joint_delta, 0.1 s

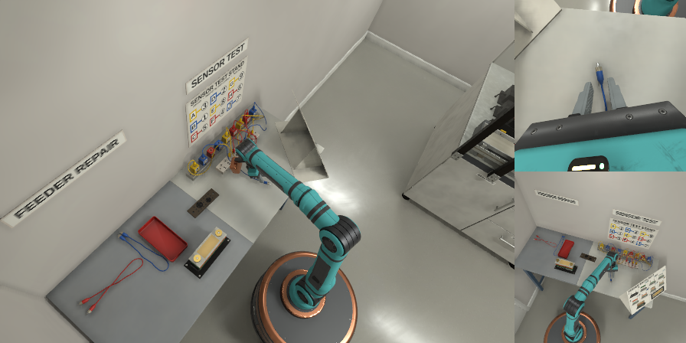R joints 12 6 99 -17 98 -35, 601 -179 45, -44 -20 -88, -42 91 0, 27. Camera 302 538 1339, 22 -48 -85, -77 -62 15

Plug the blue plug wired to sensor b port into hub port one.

R512492530501479506500
